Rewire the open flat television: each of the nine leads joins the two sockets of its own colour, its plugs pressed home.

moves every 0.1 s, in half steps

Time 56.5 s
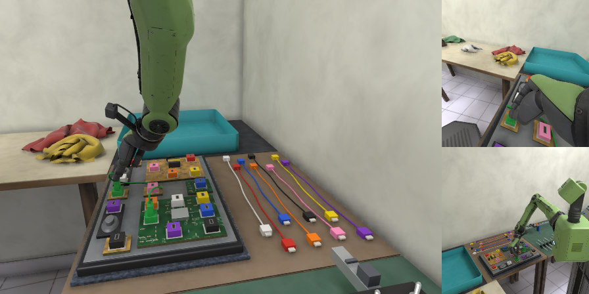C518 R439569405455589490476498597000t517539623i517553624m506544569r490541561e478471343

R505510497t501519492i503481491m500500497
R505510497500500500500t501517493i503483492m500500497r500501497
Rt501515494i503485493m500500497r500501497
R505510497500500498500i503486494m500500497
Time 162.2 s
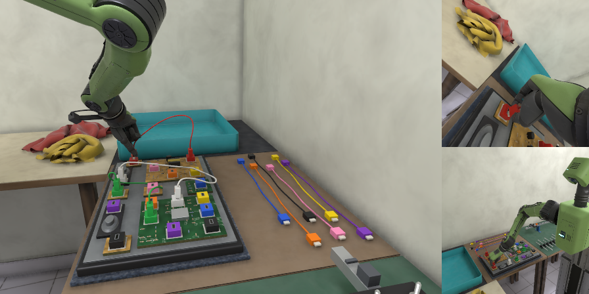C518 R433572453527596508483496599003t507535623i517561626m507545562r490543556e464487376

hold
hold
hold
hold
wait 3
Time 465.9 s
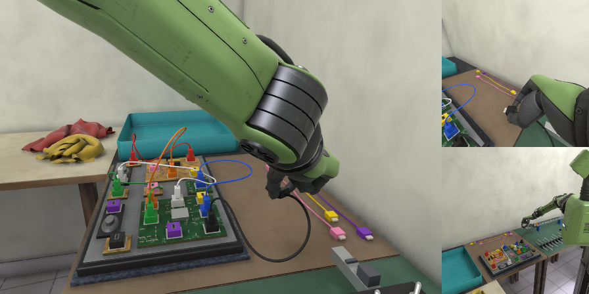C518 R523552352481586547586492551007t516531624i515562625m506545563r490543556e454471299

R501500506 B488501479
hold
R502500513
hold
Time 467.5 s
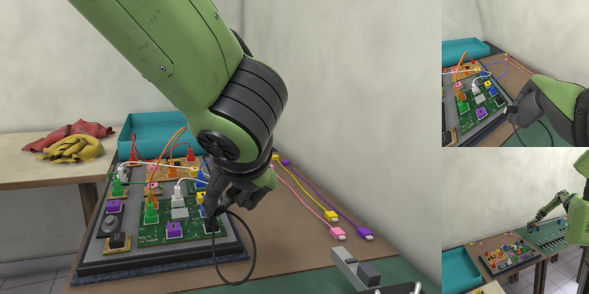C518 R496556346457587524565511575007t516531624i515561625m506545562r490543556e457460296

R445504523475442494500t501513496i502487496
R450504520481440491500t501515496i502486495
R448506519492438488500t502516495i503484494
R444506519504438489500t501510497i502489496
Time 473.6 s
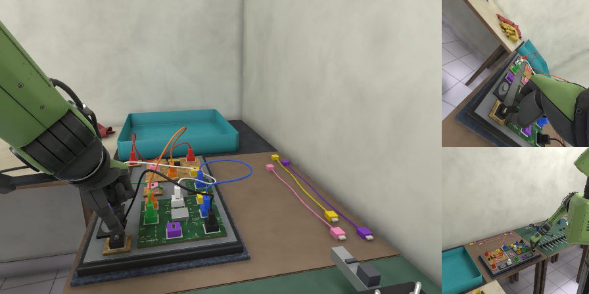C518 R455570359524597509481495598007t516531624i515562625m506545562r490543556e445470283

R498504500
hold
R496502497
R494502499
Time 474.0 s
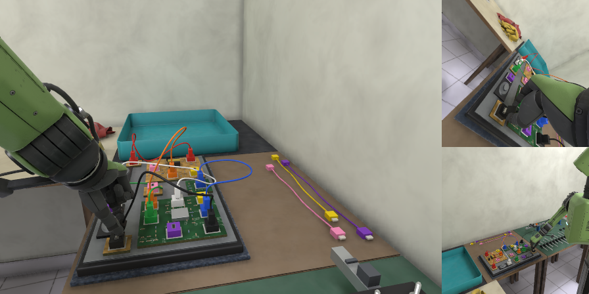C518 R455570359526596510481495598007t516531624i515562625m506545562r490543556e444471282

R492500499500500502500
R492500499t502509498i502489497
R492500499500500502500t502511497i502487496
R490502496t501514496i502486495
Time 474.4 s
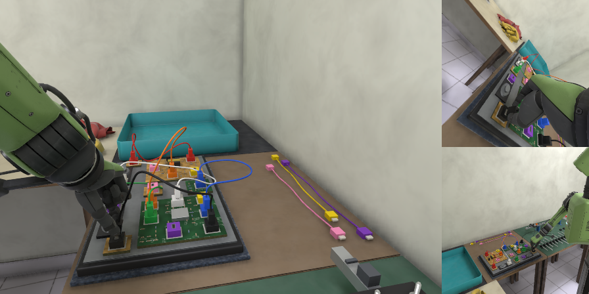C518 R453570359525596510481495598007t516531624i515561625m506545562r490543556e443471282

R490502496t501516495i503484494
R488504498t501518495i503483494
R490504498t502519494i503482493
R494502497500500498500
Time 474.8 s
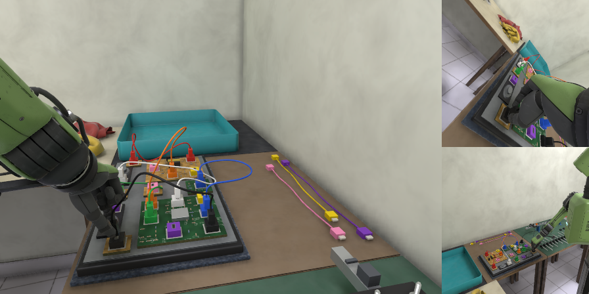C518 R451571358524596509481495598006t513531624i516561625m506545562r490543556e442472281

R500500498
R504500501500500500500
R506500501t503513496i502488496
R504500501500500502500t503508498i501492498
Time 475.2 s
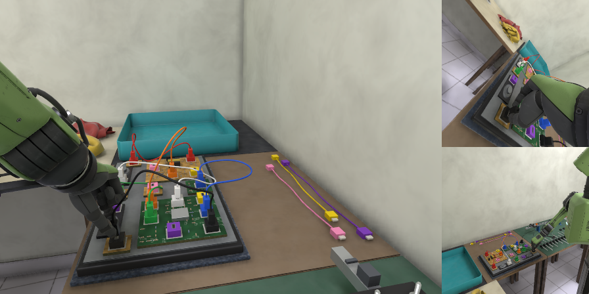C518 R451571358525596510481495598006t513531624i516561625m506545562r490543556e442472281

R502500500
hold
Rt502510497i502489497
Rt502512497i502487496
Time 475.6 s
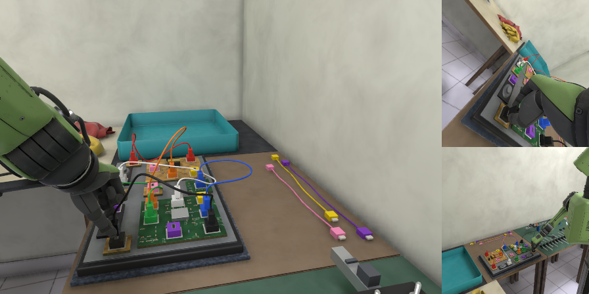C518 R452571358525596510481495598007t514531624i515562625m506545562r490543556e442471281

Rt502514496i502486495
Rt502516495i502484494
Rt502518495i503482494
Rt502512497i502488497
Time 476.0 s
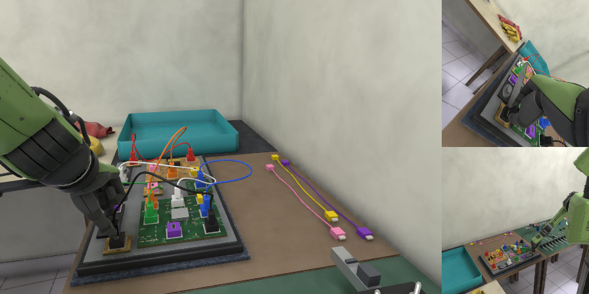C518 R452571358525596510481495598006t514531624i515561625m506545562r490543556e442471281

hold
Rt502513497i502487496
Rt502514496i502485495
Rt503516495i503483494
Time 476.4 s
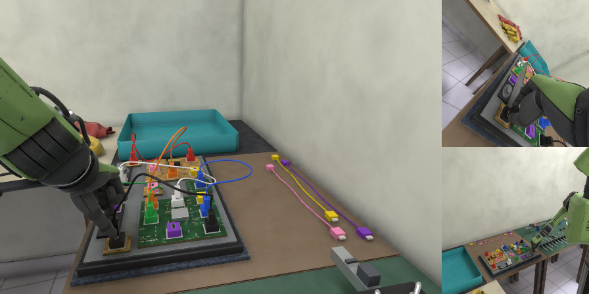C518 R452571358525596510481495598006t514532624i515561626m506545562r490543556e442471281

Rt503518494i503482493
Rt503516495i503483494
Rt502510498i501489497
Ri502490497
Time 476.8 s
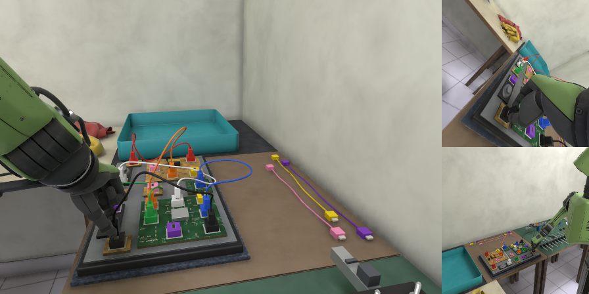C518 R452571358525596510481495598006t514532624i516561626m506545562r490543556e442471281

hold
Rt502512496i502488496
Rt502514496i502486496
Rt502516495i502484495
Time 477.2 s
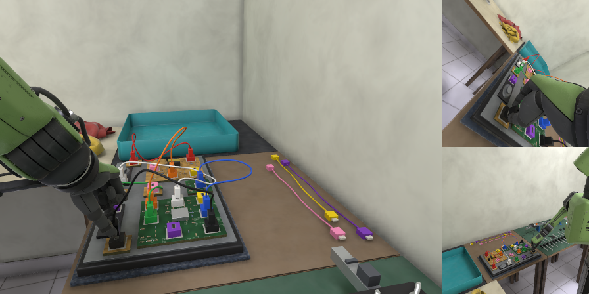C518 R452571358525596510481495598007t514532624i516561626m506545562r490543556e442471281

Rt502510497i501490497
Rt502511497i501489496
Rt502510498i501490497
hold
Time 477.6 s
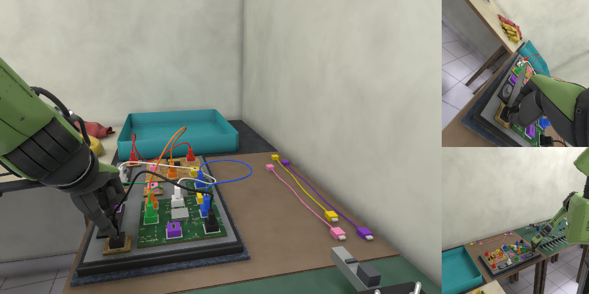C518 R452571358525596510481495598007t514531625i515561626m506545562r490543556e442471281

hold
Rt502511497i502488497
Rt502513496i502486496
Rt502511497i502488497
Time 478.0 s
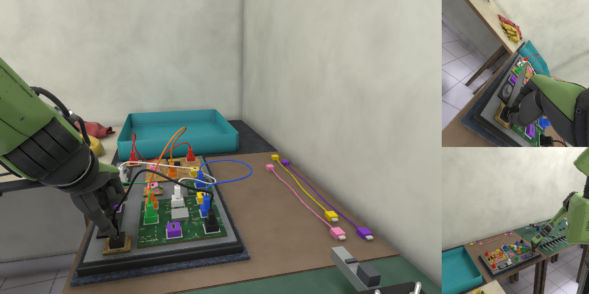C518 R452571358525596510481495598006t514532625i515562626m506545562r490543556e442471281

Rt502513496i502486495
Rt502510497i502489496
hold
Ri502489497
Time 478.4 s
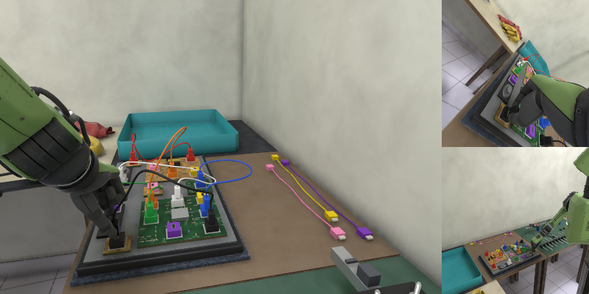C518 R452571358525596510481495598007t514531625i516561626m506545562r490543556e442471281

hold
hold
hold
hold
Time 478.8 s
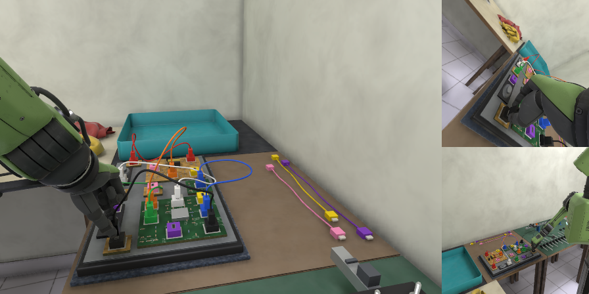C518 R452571358525596510481495598007t514531624i516561626m506545562r490543556e442471281

hold
hold
hold
hold
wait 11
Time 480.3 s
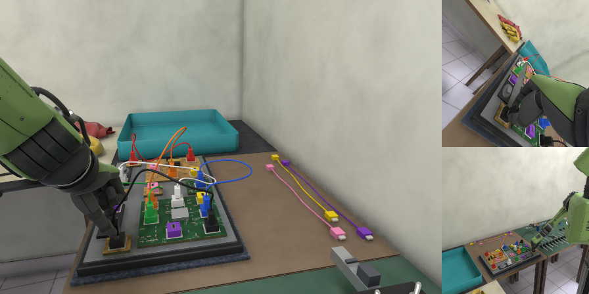C518 R452571358525596510481495598007t514532624i516562626m506545562r490543556e442471281

hold
hold
hold
hold
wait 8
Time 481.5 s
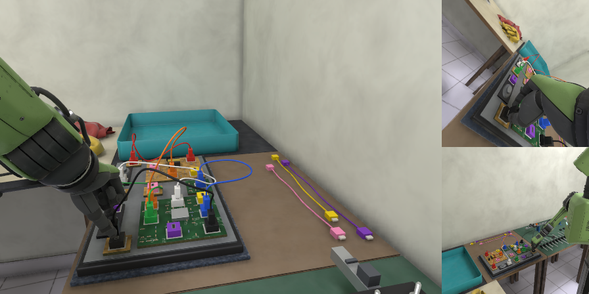C518 R452571358525596510481495598007t514532624i516562626m506545562r490543556e442471281

hold
hold
hold
hold
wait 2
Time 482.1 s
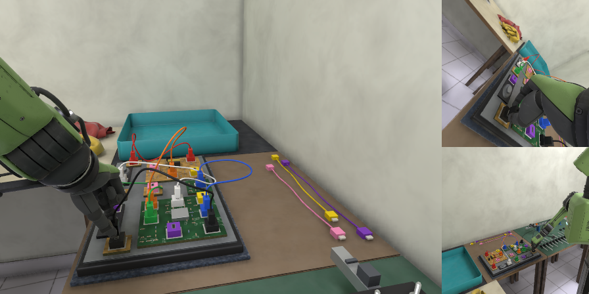C518 R452571358525596510481495598007t514532624i516562626m506545562r490543556e442471281

hold
Rt502515496i502484495m500500501
Rt503519494i503480493
R500500502500498498500
R497500504501492494500
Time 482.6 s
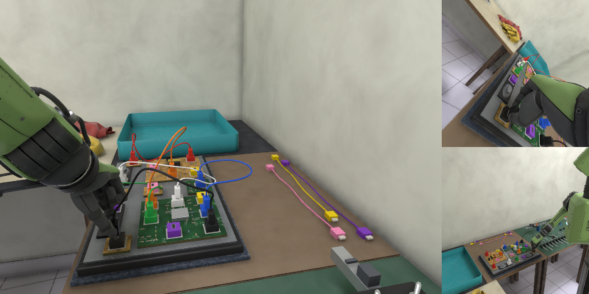C518 R452571358525596510481495598006t514532624i516561626m506545563r490543556e442472281

R497500506501496492500t503519494
R497500506499508496500
R500500502497514506500t503522493i503479492m500500499
R507502495499510516500t503525491i504476490
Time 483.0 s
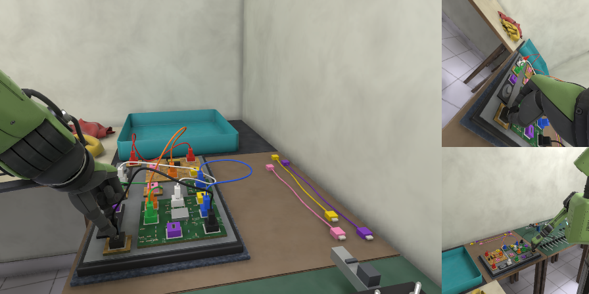C518 R451571358527596509484496599006t514532625i516561626m506545563r490543556e441473280

R510504490503500515500t503524492i504477491
R508504491507490507500t503521493i504479492
R499502496503486492500t504525491i505475490
R491504503496488477500t504528489i503471487
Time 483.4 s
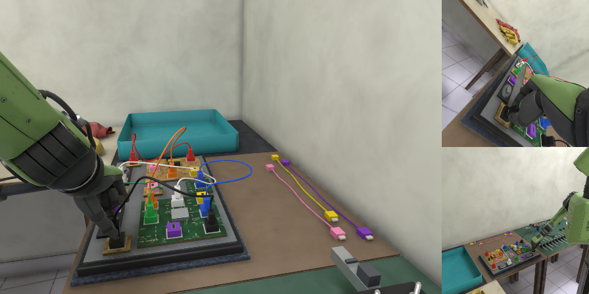C518 R452571358522597513479492597006t514532624i515561626m507545562r490543556e442471281

R495502507495500485500t504532487i506468485
R504500503502516513500t505535484i507466482
R508502499503518519500t507538481i507463479
R503506494494506497500
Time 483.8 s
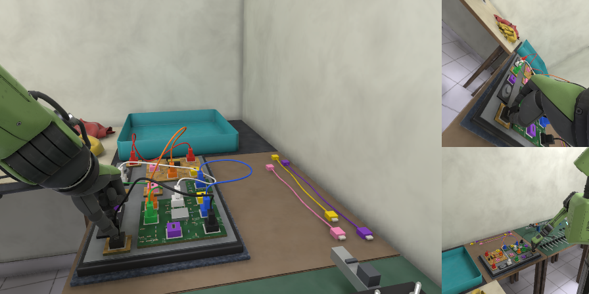C518 R452571358522597511485492599005t512533624i516560626m507545562r490543556e441472280

R499506494494496489500t508538482
R503504496504490499500
R507506495508488501500
R505508495499488492500
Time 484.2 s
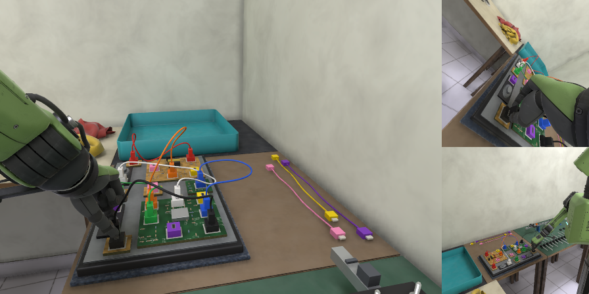C518 R452571358525596514479492597005t512533624i516560626m507545562r490543556e440473280

R503508494495496491500i508463480
R507508495497508504500t508537483i508464481
R509506494501510508500
R509508494
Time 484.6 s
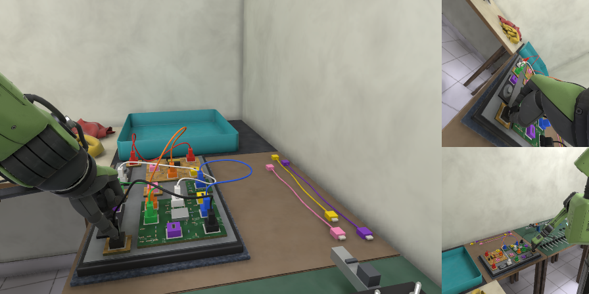C518 R451572358526596512480493598005t511533624i515560626m507545562r490543556e440473280

R507510493498502498500t507536483i507464481
hold
hold
hold
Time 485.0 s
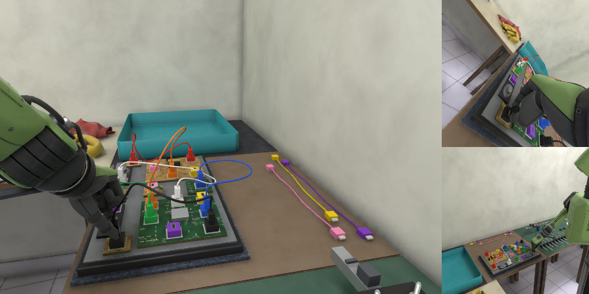C518 R451572358527596512481493598005t511533624i516560626m507545562r490543556e440474279

hold
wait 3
R506504499496506499500
R506502503496514501500
R508504499498522512500
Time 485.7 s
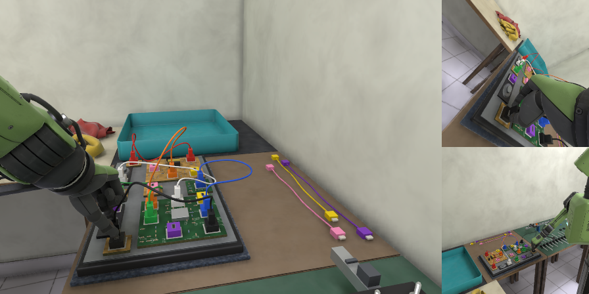C518 R452572358527596510484494599005t510533624i516560626m507545562r490543556e440475279

R512504492499524520500
R507506495497514506500
R500506500496502489500
R504508490501492494500
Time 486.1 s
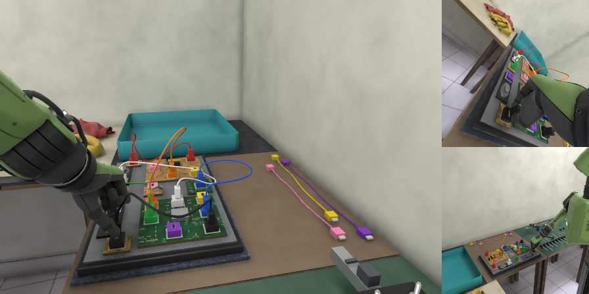C518 R452572359524597505496496600004t507533623i517559626m507545562r490543556e439475279

R511510482507486505500
R510512488502488498500
R505512495496494487500
R506512491497504495500
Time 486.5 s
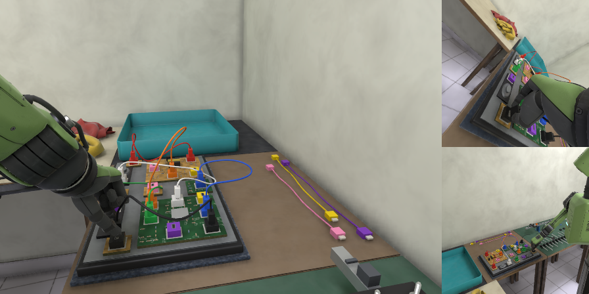C518 R452572358526596509488494599003t506534623i517560626m507545562r490543556e439475279

R511510484500510510500
R508508487501508508500
R503506494498504498500t518532487i505468483
Rt522530489i504474485
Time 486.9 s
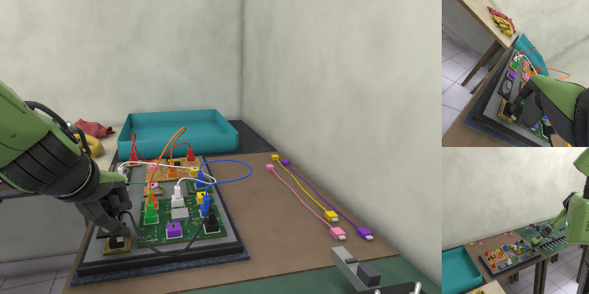C518 R453574357523597508493494600000t492539618i519548622m507545562r490543556e438476279

Rt525524493i503482490
Rt525516499i501491496m500501499r500501499
Rt524509503i499498500
Rt524507503i499500500
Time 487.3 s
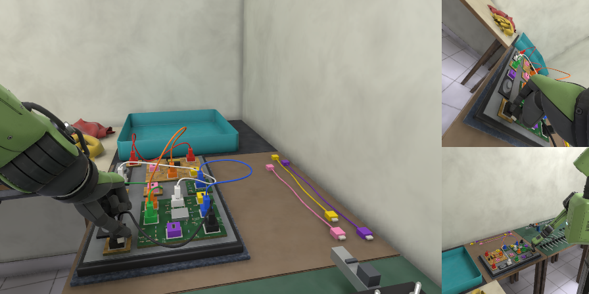C518 R453574356524597508493494600000t493537620i518550624m507546561r490544555e438476279

R500492500496498501500t522508502i499498499m500500501
R500482502491498505500m500499502r500499501
R499470504481502503500t517514499i501495499m500499503r500499502
R502466502472502497500t512514498i501493498m500499503r500499503
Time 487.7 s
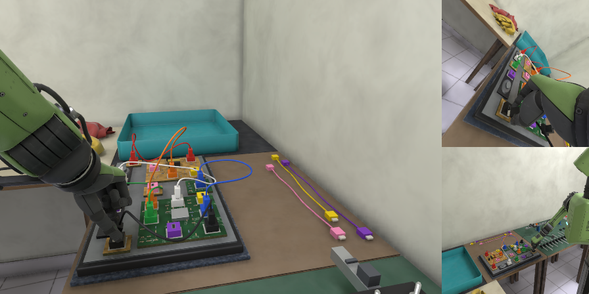C518 R453570356522597500493501600007t508529625i516559626m507545563r490543556e445469283

R506468501471494489500t507513498i501491498m500499503r500499503
R512476500474484483500t504511498m500499503r500499503
R524474502472476475500t502511497i501490497
R537466509467470466500t502510498i501490497m500500502r500499502
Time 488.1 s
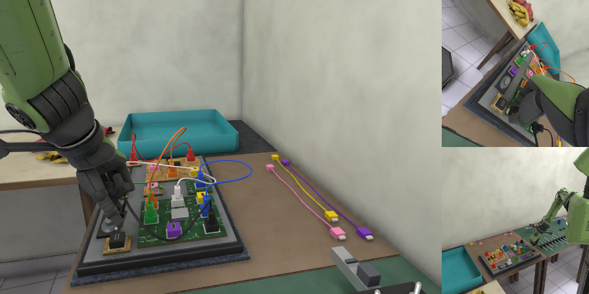C518 R457564356535592484485523596007t512530626i515560627m507544567r490542559e458456297

R556462514469472458500i501491498m500500502r500499502
R576462515475480455500t503510498i501492498m500500503r500499502
R589464514485490457500r500500502
R598464511494498462500
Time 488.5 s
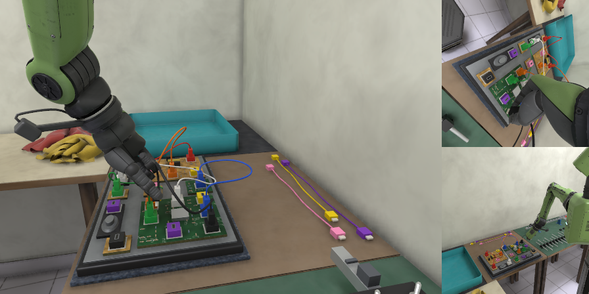C518 R473555359565572476482546587007t511530626i515561627m507544570r490541562e464446314

R603466512505506470500m500500501r500500501
R605466512512510476500t503509498m500500501r500500501
R603466512512506480500i501492498
R602466512507502481500m500500501r500500501
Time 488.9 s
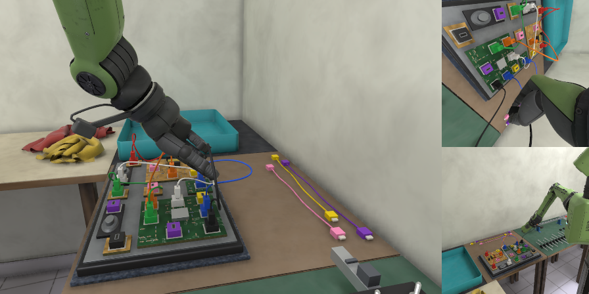C518 R494549361575561475494543590007t512530626i515561627m507544571r490541563e463448308

R603466512509500483500
R602466510514500488500m500500501
R582472506513498494500r500499501
R562476505511494496500
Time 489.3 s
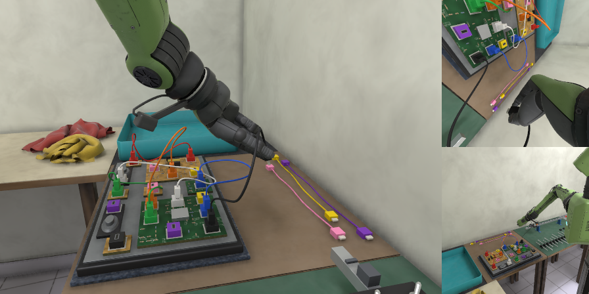C518 R517541363581555481498536593007t512530626i515561627m507544572r490541564e461450304

R554480505511494498500
R550478503513496498500
R550478503520504500500
R548482502531510499500
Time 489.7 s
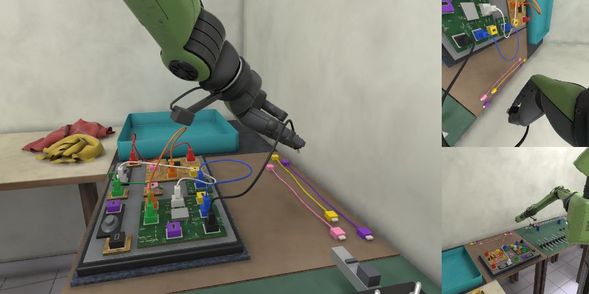C518 R529536364582556488497525597007t512530626i515561627m507544572r490540564e459454301

R534490504530512501500
R519496505522510502500
R511496506512506500500
R505498505506504499500
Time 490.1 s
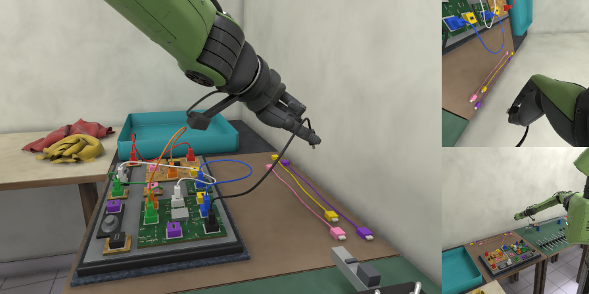C518 R534535365580559492504509600007t512530626i515561627m507544572r490540564e456464298

R502500502
hold
hold
R500500502502500500500
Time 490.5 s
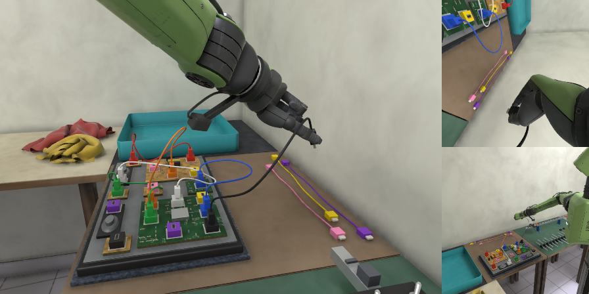C518 R535535365581559492505507600007t512530626i515561627m507544572r490540564e456465298

R500500502m500500501
hold
hold
hold
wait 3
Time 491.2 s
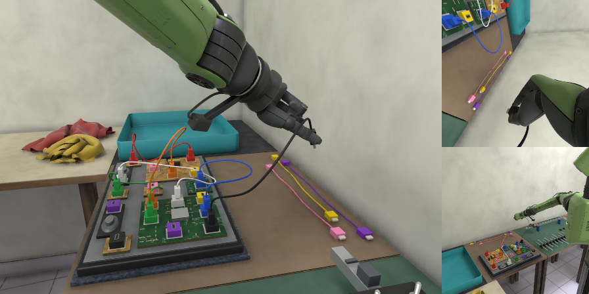C518 R535535366580559492505507600007t512530626i515561627m507544573r490540564e456465297

R500500498507512505500
R503500496519526509500
R505500495528538513500
R505500495536546516500
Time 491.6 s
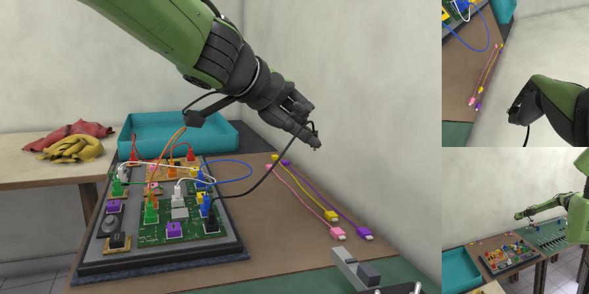C518 R535535364573567486526492596007t512530626i515561627m507544573r490540564e455468297

R505500495540550517500
R503500494542550515500
R503498494542550514500
R503498494541550511500
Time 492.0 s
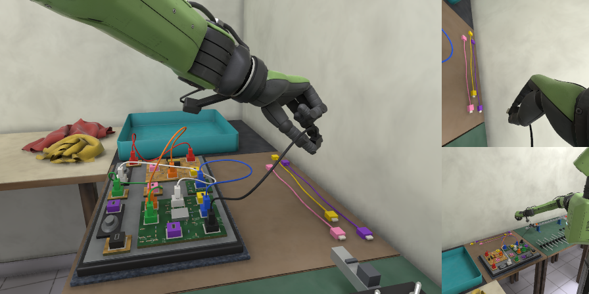C518 R535536363558580484561471574007t512530626i515561627m507544573r490540564e454473298

R505500497543550512500
R505500495543550510500
R505500495543550510500
R503500494543550508500
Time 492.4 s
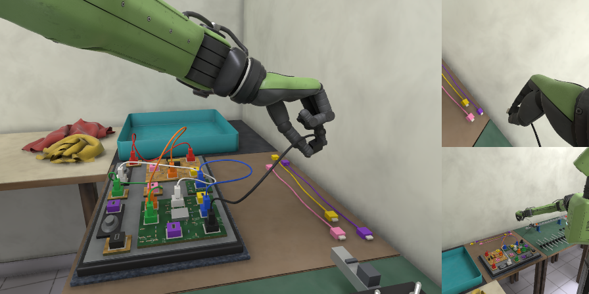C518 R536537362546588491585459534007t512530626i515561627m507544573r490540564e452479300

R503500492541552507500
R503498492542552505500
R503498494542550503500
R501500492542552503500
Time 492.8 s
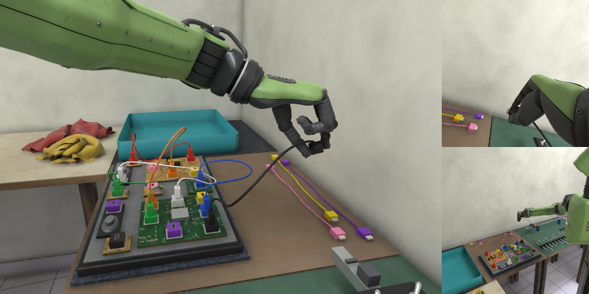C518 R536537361541591503590459486007t512530626i515561627m507544573r490540564e450486304

R501500492540552503500
R501500492540552501500
R501500492540554501500
R499502492538554501500
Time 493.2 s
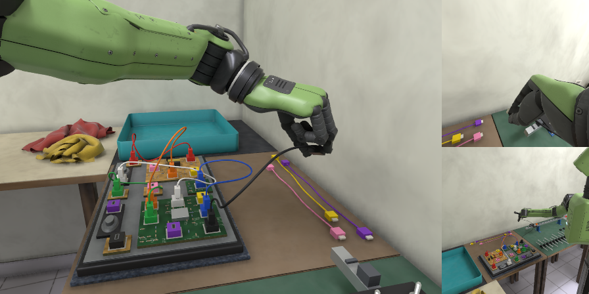C518 R537537360543589513579470446007t512530626i515561627m507544573r490540564e449492310

R499502494537554498500
R499502492537556498500
R499502494535556498500
R499502494533554498500
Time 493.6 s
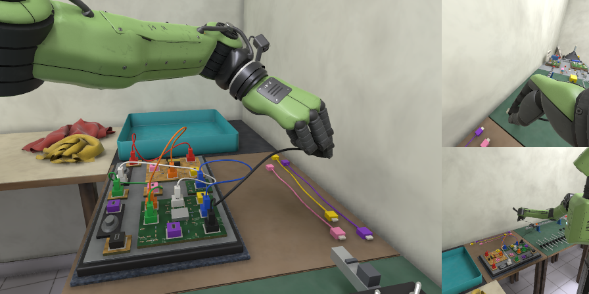C518 R537538359551584518549489413007t512530626i515561627m507544573r490540564e449496319

R497504493527548499500
R497502495518536499500
R498500498510520500500
hold
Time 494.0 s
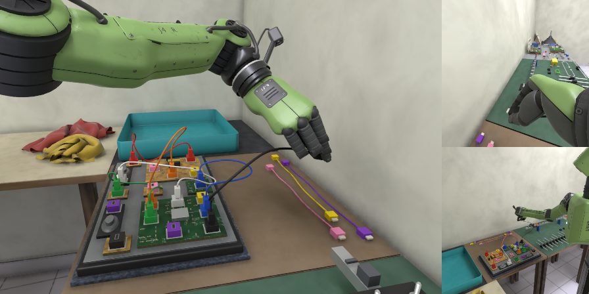C518 R537538358556581516523503403007t512530626i515561627m507544573r490540564e450497325

hold
hold
R500504500e500506498
R500516500e500518498
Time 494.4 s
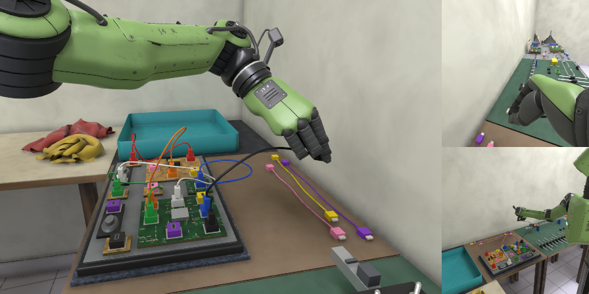C518 R537539358556581516523503403007t512530626i515561627m507544573r490540564e450497326

R500530500e500530498
R500542500e498540498
R500550500e498544500
R500552502e498546500
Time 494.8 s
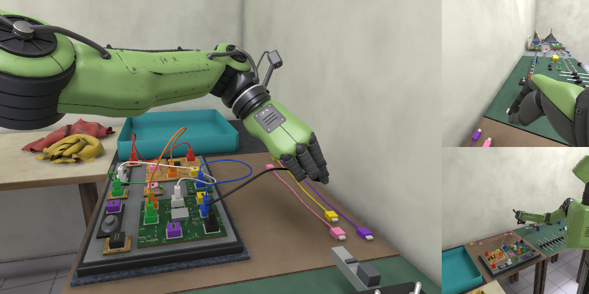C518 R537549358556581516523503403007t512530626i515561627m507544573r490540564e449505325

R500548502e498546500
R500544500e500544500
R500544500e500544498
R500546500e500544500
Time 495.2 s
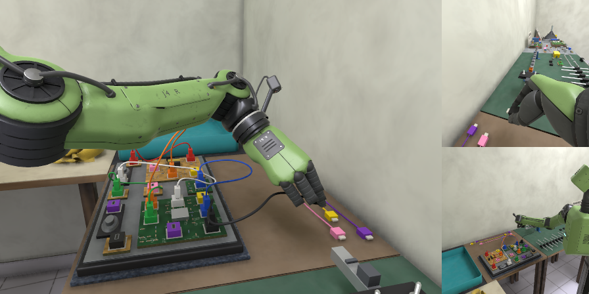C518 R537558358556581516523503403007t512530626i515561627m507544573r490540564e449515325

R500544502e500544500
R500544502e500544500
R500544500e500544498
R498546500e500544498
